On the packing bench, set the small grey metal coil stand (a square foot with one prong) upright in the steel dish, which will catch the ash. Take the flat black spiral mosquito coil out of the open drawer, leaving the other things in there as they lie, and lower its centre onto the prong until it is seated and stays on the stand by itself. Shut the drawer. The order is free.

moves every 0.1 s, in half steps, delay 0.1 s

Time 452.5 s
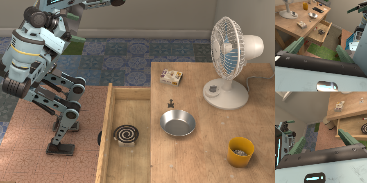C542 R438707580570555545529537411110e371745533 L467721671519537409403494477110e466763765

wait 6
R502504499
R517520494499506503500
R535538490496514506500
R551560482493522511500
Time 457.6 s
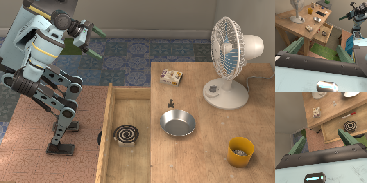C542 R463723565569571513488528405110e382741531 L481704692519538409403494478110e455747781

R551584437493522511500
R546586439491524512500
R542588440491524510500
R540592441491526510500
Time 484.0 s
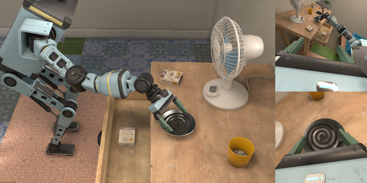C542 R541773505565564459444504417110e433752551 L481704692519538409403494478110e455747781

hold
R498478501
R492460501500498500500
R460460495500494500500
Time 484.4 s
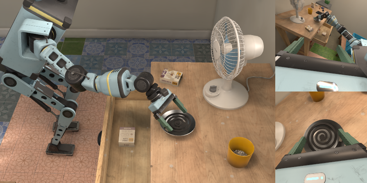C542 R541770505565564459444504417110e433751551 L481704692519538409403494478110e455747781

R426474491500490500500
R401488485498488501500
R393498488498486501460
R392506490500484500460
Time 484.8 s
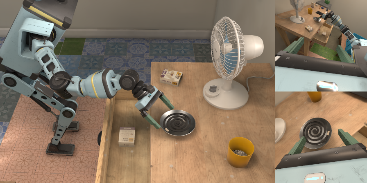C542 R525765503568563463450503414107e418752541 L481704692519538409403494478110e455747781

R390510491500484500460
R392518490498484501460
R394522490498486501460
R394528490500486500460
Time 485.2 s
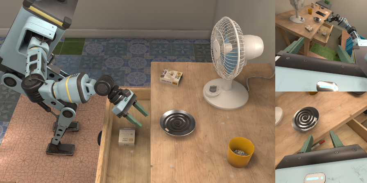C542 R499769500572563470461502408043e384745531 L481704692519538409403494478110e455747781

R393532488500486500460e386440503
R396534489499486498472
R398536488499486498500
R395538487500486500500
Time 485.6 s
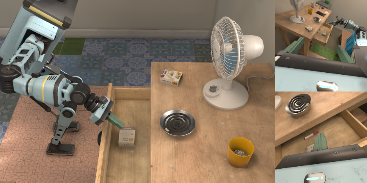C542 R480775499575562477469501405000e366735532 L481704692519538409403494478110e455747781

R397536486500486500500
R397536486498488501500
R402542489498488501500e423532524
R418560492500488500500e440550517
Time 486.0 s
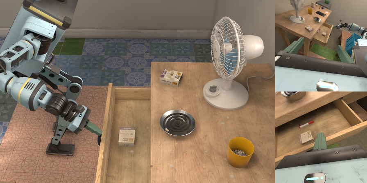C542 R458782496577562483478500402000e349730537 L481704692519538409403494478110e455747781

R442580492500488500500e462554512
R475596494e497552497
R504600499
R515580499
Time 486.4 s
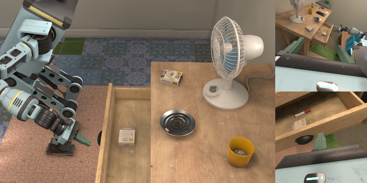C542 R448800495578561488485501401000e340742540 L481704692519538409403494478110e455747781

R512558498
R506528500
hold
R500500500
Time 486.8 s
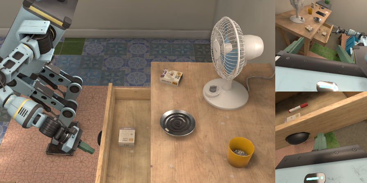C542 R450810495578562488485500401000e345747538 L481704692519538409403494477110e455747781

hold
R504500499
R521500499
R538500499
R552500498
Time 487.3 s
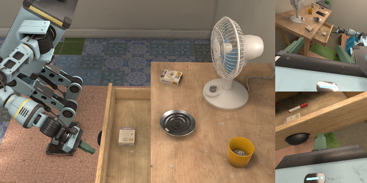C542 R452810495578562488485500401000e346747537 L481704692519538409403494477110e455747781

R561500497499502498500
R576500498497506491500
R600500495494512483500
R592500496494512483500
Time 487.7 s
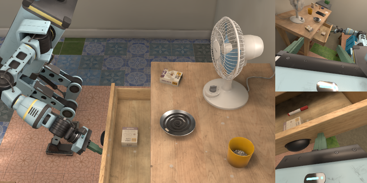C542 R465810494580559485482500402000e360746533 L480704692519537409403494477110e455747781

R566500495495508487500
R549498493497508491500
R549496493497508491500
R555496493496506489500
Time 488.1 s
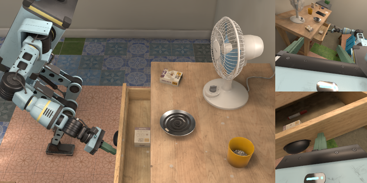C542 R476810494583552479476499403000e369744531 L480704692519537409403494477110e455747781

R560494491496508489500
R565494491495510487500
R567494491495512487500
R572494488495512485500
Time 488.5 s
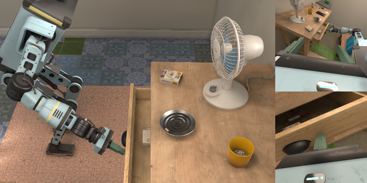C542 R487811494585545474472498404000e378747531 L481704692519538409403494477110e455747781

R589494487495514481500
R603494486494518477500
R610494486492518477500
R603494484492518479500e587560528
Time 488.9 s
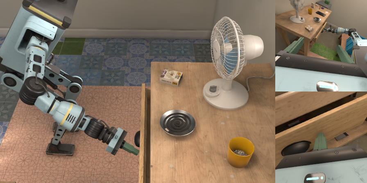C542 R502811494587536466464499407000e389753532 L481704692519537409403494477110e455747781

R592492484493514481500
R573492484497512486500
R554492485
R545492484499504496500
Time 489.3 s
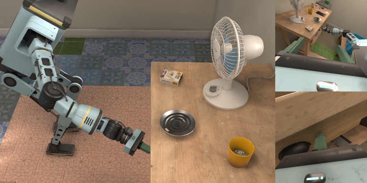C542 R521811493587524458456500410000e408765538 L481704692519538409403494477110e455747781

R539492484
R532492484
R503512508501498502510
R502512510501498502505
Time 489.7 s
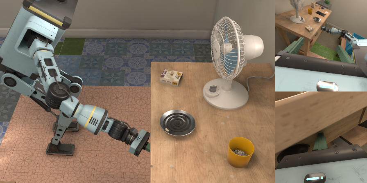C542 R524810492587523457456500410000e410766539 L481704692519538409403494477110e455747781

R503508508
hold
hold
hold
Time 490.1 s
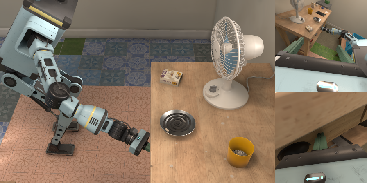C542 R524811493587523458456500410000e409766539 L481704692519538409403494478110e455747781

hold
hold
R479500501501500502506
R452500503501500502531
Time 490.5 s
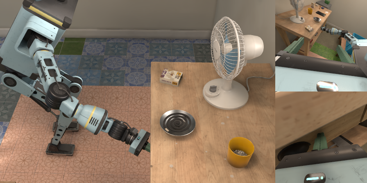C542 R524811493588523458456500410001e408765538 L481704692519538409403494478110e455747781

R421498499502500506500
R405498503505500509540
R397496503507500514540
R400496505509500520540
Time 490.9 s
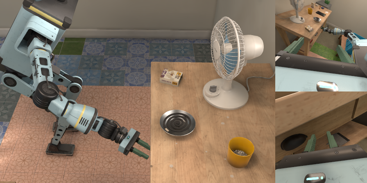C542 R510811494586527458456500410045e396759533 L481704692519538409403494478110e455747781

R420496503508498516540
R446496503505498513537
R473500501
hold
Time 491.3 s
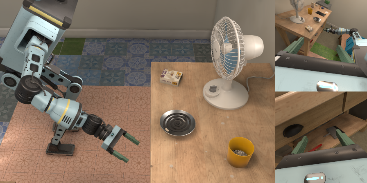C542 R493810495583539460457500410102e382749531 L481704692519538409403494478110e455747781

hold
hold
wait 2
R502498499
hold
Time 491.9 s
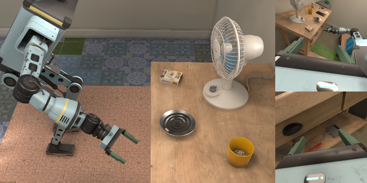C542 R492810495582540460457500410110e381748531 L481704692519538409403494478110e455747781

hold
hold
hold
hold
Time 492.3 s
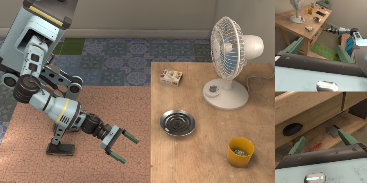C542 R492810495583540460457500410110e381748531 L481704692519538409403494478110e455747781

hold
hold
hold
hold
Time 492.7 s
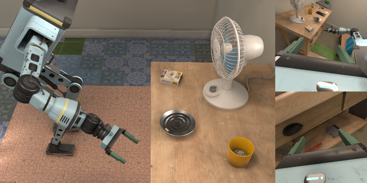C542 R492810495583540460457500410110e381748531 L481704692519538409403494477110e455747781

done
